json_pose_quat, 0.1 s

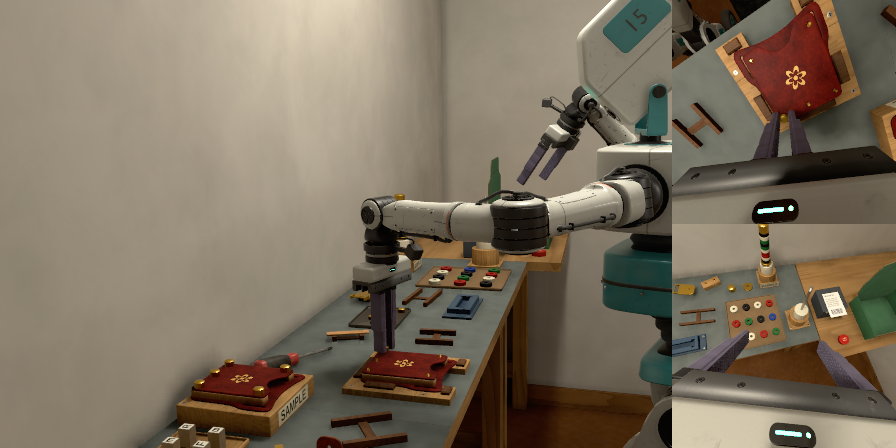R 462 -330 1132, 57 -3 -82, -6 -100 0, 128. L 421 494 886, 0 0 -100, 4 100 0, 17. Base. Camera -331 1575 1338, 61 -77 -16, -79 -62 -4
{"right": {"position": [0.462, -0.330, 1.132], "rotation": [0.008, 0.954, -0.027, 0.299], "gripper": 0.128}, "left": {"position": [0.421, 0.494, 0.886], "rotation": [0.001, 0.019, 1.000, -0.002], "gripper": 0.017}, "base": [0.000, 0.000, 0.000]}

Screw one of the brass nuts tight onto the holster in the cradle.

{"right": {"position": [0.462, -0.329, 1.132]}, "left": {"position": [0.421, 0.493, 0.886], "rotation": [0.001, 0.023, 1.000, -0.002], "gripper": 0.032}}
